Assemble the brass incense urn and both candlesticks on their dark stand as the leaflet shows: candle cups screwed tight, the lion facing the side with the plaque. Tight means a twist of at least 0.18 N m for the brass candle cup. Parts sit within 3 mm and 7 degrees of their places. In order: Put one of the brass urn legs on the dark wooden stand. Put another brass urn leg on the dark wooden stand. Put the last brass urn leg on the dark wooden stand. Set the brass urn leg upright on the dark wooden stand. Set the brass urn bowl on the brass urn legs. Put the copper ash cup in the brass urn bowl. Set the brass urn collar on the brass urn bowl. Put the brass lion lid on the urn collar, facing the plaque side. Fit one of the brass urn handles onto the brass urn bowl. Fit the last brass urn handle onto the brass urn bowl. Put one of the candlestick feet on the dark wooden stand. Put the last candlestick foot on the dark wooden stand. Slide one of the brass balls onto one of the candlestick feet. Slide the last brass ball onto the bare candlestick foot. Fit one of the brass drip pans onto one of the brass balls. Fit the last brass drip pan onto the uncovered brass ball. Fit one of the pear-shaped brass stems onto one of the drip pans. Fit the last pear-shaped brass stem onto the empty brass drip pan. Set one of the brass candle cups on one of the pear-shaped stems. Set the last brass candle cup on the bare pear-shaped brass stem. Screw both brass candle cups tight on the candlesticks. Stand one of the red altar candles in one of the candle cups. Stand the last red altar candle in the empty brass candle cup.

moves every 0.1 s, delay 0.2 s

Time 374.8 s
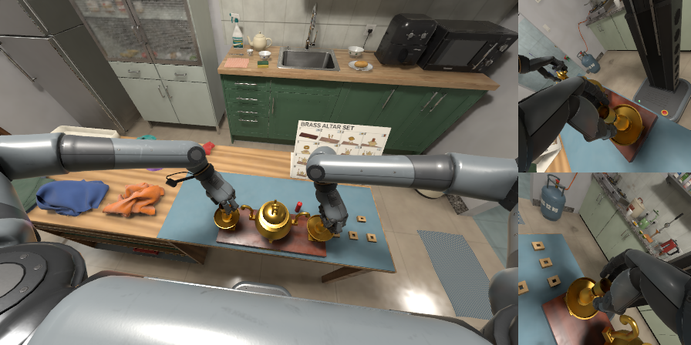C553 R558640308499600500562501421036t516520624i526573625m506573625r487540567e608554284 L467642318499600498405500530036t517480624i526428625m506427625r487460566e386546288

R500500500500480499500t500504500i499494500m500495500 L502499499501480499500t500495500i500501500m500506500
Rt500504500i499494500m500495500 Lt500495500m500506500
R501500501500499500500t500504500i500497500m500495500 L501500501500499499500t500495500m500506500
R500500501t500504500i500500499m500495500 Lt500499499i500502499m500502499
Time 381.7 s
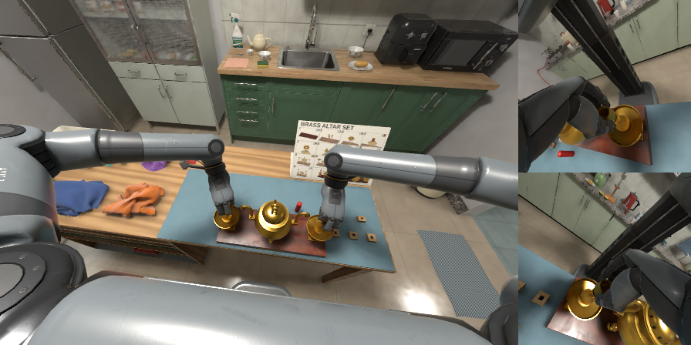C553 R558640307501600500451501413023t517526623i525564625m506566624r487541557e617552272 L467642318501600498491502600023t516473623i525433624m506434624r486458557e401555304

R499500500500551501500 L499500500501552501500
R499500500500552500500 L499499500501552500500e522497513
R498500500500549500500 L499499500500550500500
R498500500501545500500 L499500500501546500500
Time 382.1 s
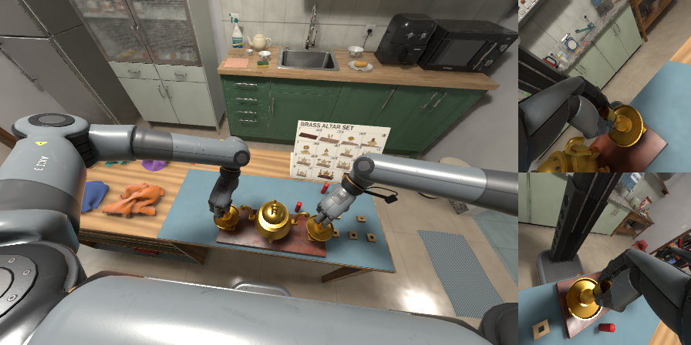C553 R557640307501600500404501473023t517525623i525564625m506566624r487542557e624546257 L467642318500600498565501576023t516473623i525433625m506434624r486457556e412555311

R498500501501539500500 L499500500501539500500
R498500501501523501500 L499499500501522500500
L499500500501507500500
R499500501 L499500501
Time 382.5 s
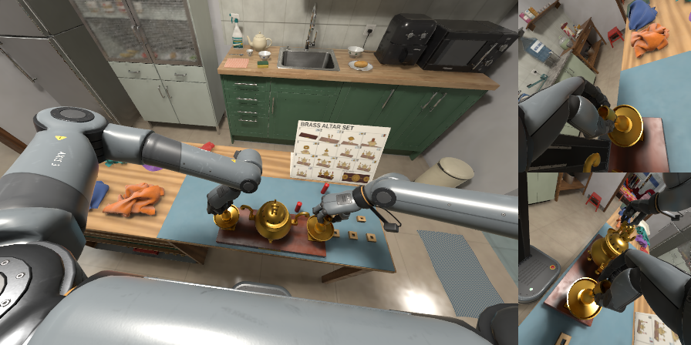C553 R557640308501600500404501527023t517525623i525564625m506565624r487542557e627542247 L467642319500600498595501532023t516473623i525433625m506434624r486457556e415554314

hold
Rt501508498i500496499m500497499r500501500 Lt501492498i500504499m500503499
Rt500502500i500499500m500499500r500501500 L499499500500500500500t500498500i500501500m500501500
R500500500500496500500t500499500i500501500m500501500r500499500 L499500501500497500500t500501500i500499500m500499500e502497501
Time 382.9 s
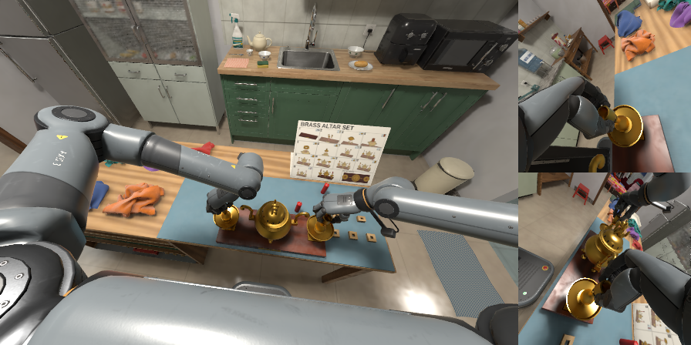C553 R557640308501600501404501528024t517524623i525564625m506565624r487542557e627541246 L467642318500600498595501531024t516473623i525433625m506434624r486457556e415554313

R501501501499482500500t500499500i500502500m500502500r500499500 L499500501500482500500t500501500i500498500m500498500
R501501501499467500500t500499500i500502500m500502500 L499500501500466501500t500501500i500497500m500497500
R500500501499457500500t500498500i500502500m500503500e493512530 L499500501499457501500t500501500i500497500m500497500
R500499500499451500500t500494500i501508500m500506500r500500502 L499500501499452500500t501505500i501494500m500494500r500501502
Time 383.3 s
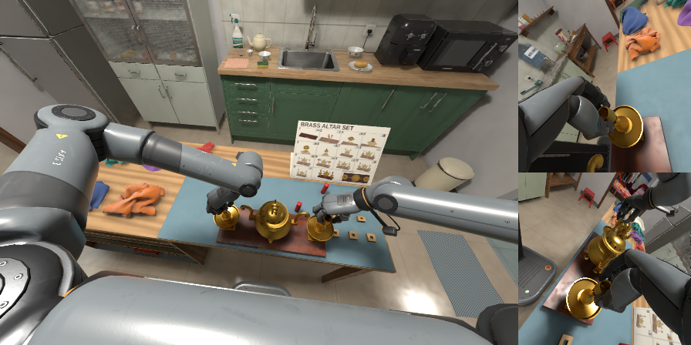C553 R558641308501600501400501502028t517523624i525567625m506567624r487542557e626544251 L467642319499600499584501555028t516476624i526431625m506432624r486457556e415554313

R500499500499448500500i501510499m500508500r500499505 L499499500500449500500t501507500i501494500m500494500r500501505
R500499500499447500500i501507500r500499505e483515539 L499499499500447500500t501505500m500495500r500500506e478498487
R500499500499446500500t500499500r500499506 L500500499500447500500r500501505
R500499500499447500500r500500505 L500500500500447499500r500501505
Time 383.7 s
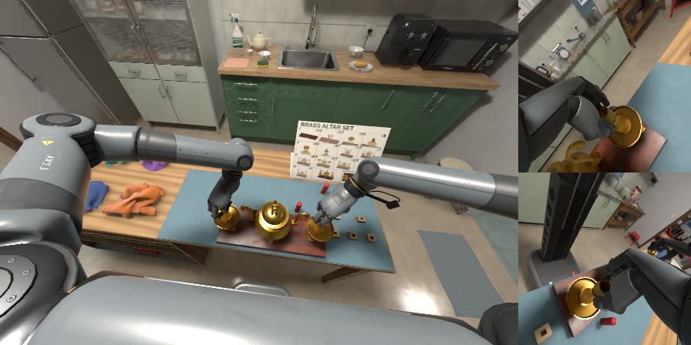C553 R558641307500600501419501441040t517518624i526575625m506574624r487541560e621550265 L467642318499600498533502594039t517481624i526425625m506426624r487458560e407555308

R500500501500447499500r500500504e479507532 L500500500500447499500r500501504e469492475
R500500500500447499500 L500500499500448500500
R499499500500447499500 L500500499500448500500
R500499500500447499500e483502520 L499500499500447499500e471483468
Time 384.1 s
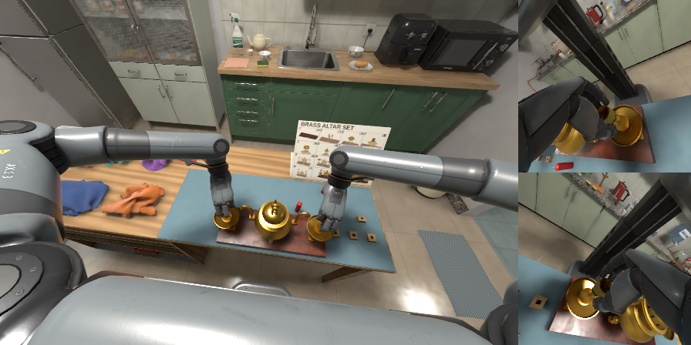C553 R558640308499600501496501400042t517517624i526576625m506576624r487540566e613553279 L468642318499600498447501585042t517482624i526424625m506424624r487459566e395552298

R500499500500449499500t500505500i499494500m500495500 L499499499500449499500t500495500i500505500m500504500
R500500499500452499500 L500500499501453500500
R500500500500459499500t500505500i499494500m500495500 L500500499501459500500t500495500i500505500m500504500
R500500500500476499500t500504500i499493499m500495500 L501499499500476499500t500496500i500505500m500504500
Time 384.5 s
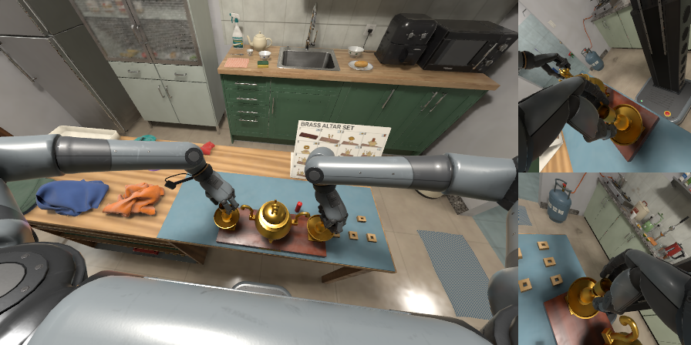C553 R558640308499600500559501419037t517520624i526573625m506573624r487540566e607554285 L467642318499600498406500533037t517480624i526426625m506426624r487459566e385545286

Rt500504500i499493499m500495500 L502499499t500496500i500501500m500504500
Rt500504500i500499500m500495500 Lt500496500m500504500
R500500501500500500500t500505500m500495500 Lt500496500m500504500
Rt500501500i500498500m500499500 Lt500501500i500499500m500504500
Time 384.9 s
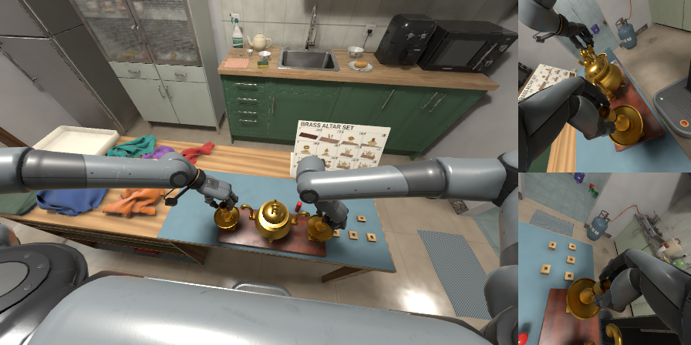C553 R558640308500600500580500440026t517525624i525567625m506567624r487540566e606554286 L468641318500600498400500504028t517475624i526430625m506431624r487459566e382543282

Rt501505499i500495499m500498499r500500499 Lm500505500
Rt501509497i499493498m500495497r500500497 Lt500496499i500502500m500501500
Rt501511497i499493498m500494497 Lt500492498i500504499m500502498r500500498
Rt501509498i500494499m500495499r500500497 Lt500493499m500501499r500500497
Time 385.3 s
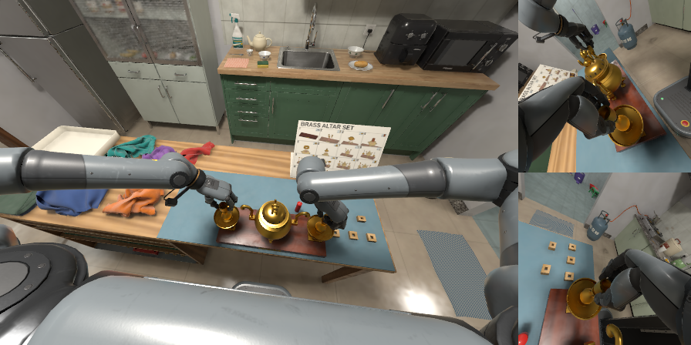C553 R558640308500600500580500440025t517526624i525567625m506567625r487541566e606554286 L468641318500600498400500504027t517475624i526429625m506434625r487459566e382543282

Rt501507499i500496499m500497499r500500497 Lm500502499
R499499500500504500500t501508498i500495498m500496498 L500500500501504500500t500493499i500503500m500504499r500500497
R500500500500520500500t501507498m500496498r500500497e500498500 L500501500500520500500t501492498i500504499r500500497
R500500500500536500500t501506499i500495499m500496499 L500500500500536500500
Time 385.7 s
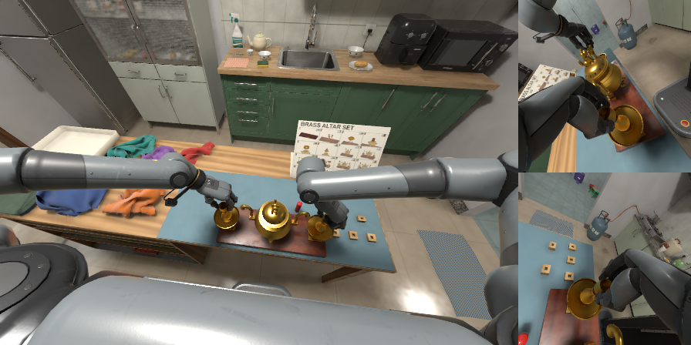C553 R558640308500600500579500438024t517527623i525567625m506567624r487541561e606554286 L468641318500600498400500506024t517473624i526431624m506434624r487459563e382544282

R500499500500545500500r500501497 L501500500500545499500r500500497
R500499500500550500500t501508498 L501500500499550499500t500491498i500505499m500505498e523515532
R501500499500552500500t501509498i499493499m500495499r500501498 L501499500499552500500t500490498m500506498r500499497
R501500499500552501500t501510498i499493498m500494498r500501498e517497479 L501500499500553500500t500489497i500505499
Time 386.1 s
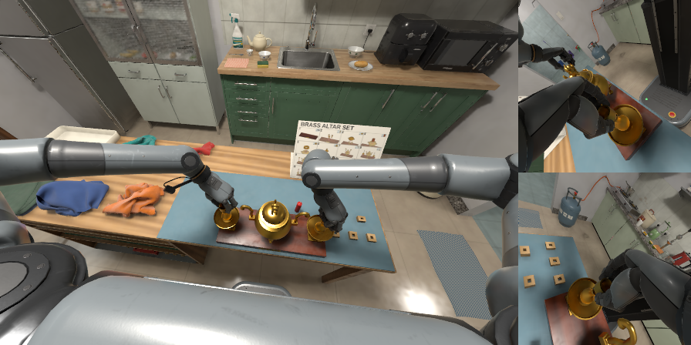C553 R558640308501600500526500404024t517527623i525567625m506567624r487541558e610554282 L468642318501600498424502564024t517473623i526431624m506434624r487459559e390549293

R500500499500552501500 L501500499500553500500
R500500499500552501500r500501499 L501500499500553501500r500499499e531507526
R499500499500552500500 L500500499501552501500
R499500499500553500500e519485466 L500500499501552500500
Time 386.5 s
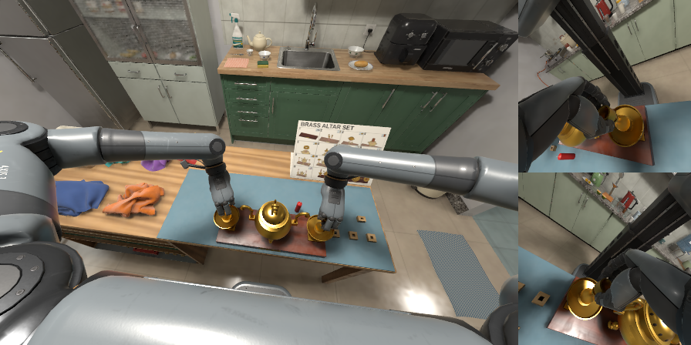C553 R558641308500600500459500409023t517527623i525566625m506566624r486542556e617553272 L468642318501600497483503599023t517473623i525432624m506435624r487458557e402554305

R499499499501552501500 L500500498500553500500e524500515
R499500499501552501500 L499500499501553501500
R499500500500549500500 L499500499501549501500
R499500500500545500500 L499500499501545500500e511495506
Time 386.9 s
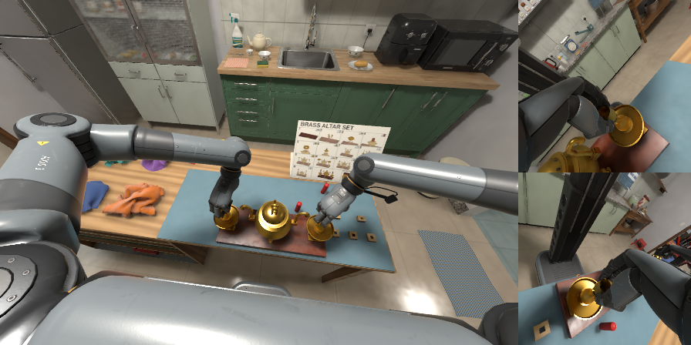C553 R558641307500600500403500476023t517526624i525566624m506566624r486543556e624546256 L468642318500600497566502575023t517473623i525432624m506435624r486457557e413555312

R499500500501537500500 L499500499500537500500
R499499500501520501500 L499500499500521500500
R499499500500506501500i500495499m500496499
Rt501507498i500496499m500497499 L499500500501501500500
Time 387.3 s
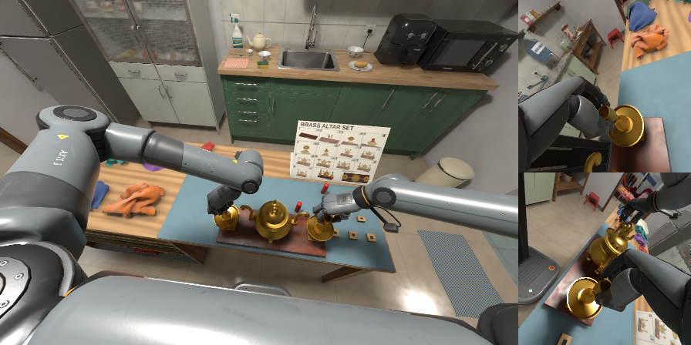C553 R558641308501600500403501526023t516526624i525566624m506566624r486543556e626541247 L468642318499600497594502533023t517473623i525432624m506435624r486457557e416554314

hold
R499499500501500500500t502509498
Rt501506499i500497499m500498499 Lt501493498i500503499m500503499
Rt500502500i500499500m500499500 Lt500498500i500501500m500501500
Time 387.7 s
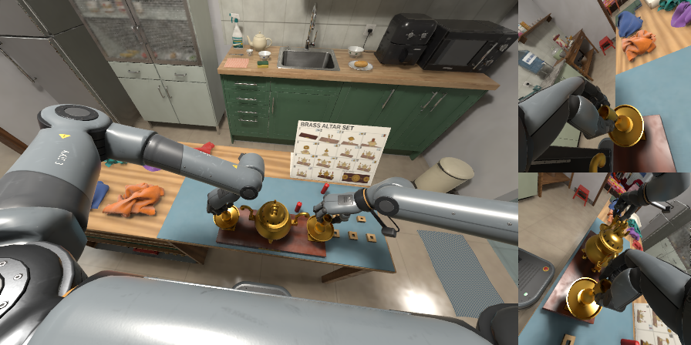C553 R558641307500600500404500528024t516526623i525566624m506566624r486543556e626541246 L468642318499600497595502531023t517473623i525432624m506435624r486457557e416554314

R499500500500495500500t500499500i500501500m500501500 L499500500501495500500t500501500i500499500m500499500
R500500500500479499500t500499500i500502500m500502500 L499500501501479500500i500498500m500498500
R500500500500464500500t500498500i500502500m500503500 L499500501501464500500t500501500i500497500m500497500
R499500501500455500500t500498500i500503500m500503500 L498500502501455500500t500502500i500497500m500497500
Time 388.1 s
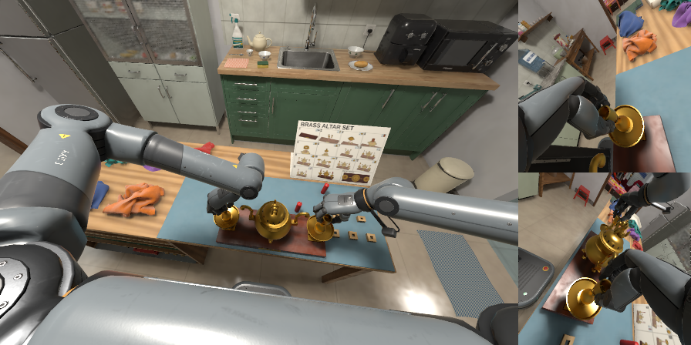C553 R558641308501600501401501514027t517524624i525567625m506567624r486543556e626542249 L468642318499600498590502543027t517475624i526431624m506434624r486457557e416554314

R499499501500450500500t500494500i501507500m500507500r500499503e489515536 L498500502500450500500t500507500i501493500m500492500r500501502e485500492
R499499500499448500500r500499505 L498500500500448500500t500507500i500495500r500501505
R500499499499447500500m500505500r500499505 L499500500501447500500t500505500i500497500r500501505
R500499499499447500500i500502500r500499506e481512536 L499500500501447500500t500501500m500498500r500501506e472495482
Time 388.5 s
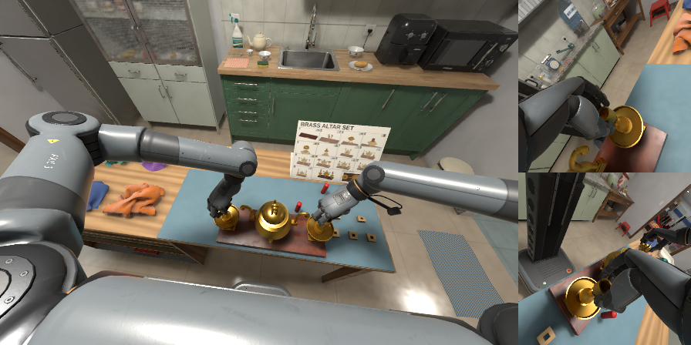C553 R558640308499600501416500445038t517519624i526574625m506574624r487542559e622549262 L467642318499600498539502592039t517481624i526425624m506427624r487458559e409555309

R500500500500447499500r500499505 L499499500500447500500m500499500r500501505
R500500500500447499500r500499504 L500499500500447500500r500501504
R500500500500448499500e480505527 L500500500500447500500
R501500500500448499500r500500501 L500500500500447500500
